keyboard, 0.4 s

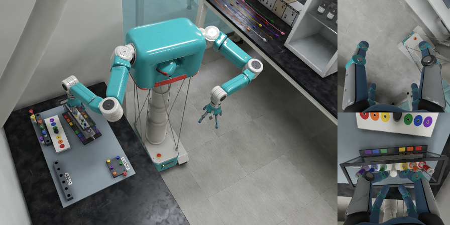R -403 1321 1012, 1 100 1, 17 -1 99, 35, tips 0 -24 123, 23 0 123, 0 24 123, -24 0 123. L 373 1331 1014, 0 100 0, -90 0 -44, 126, tips 0 73 123, 73 0 123, 0 -73 123, -73 0 123. Base. Camera 1483, 7 79 61, 100 -9 0

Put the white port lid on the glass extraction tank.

R> a20 r8 s12 e29 z4
